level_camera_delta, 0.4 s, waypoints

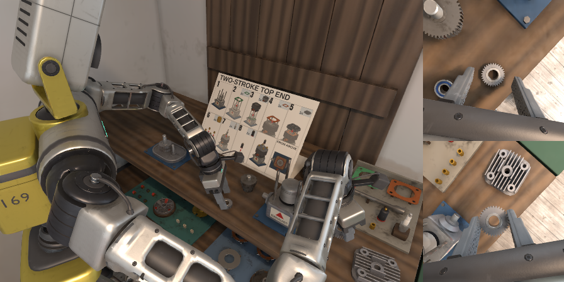R 289 526 414, 36 93 9, 24 0 -97, 42. L 33 645 623, 31 95 -5, -18 0 -98, 60. Base. Camera 679, -1 57 82, 100 1 0

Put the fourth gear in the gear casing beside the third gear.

R500500500500500500490 L506516500
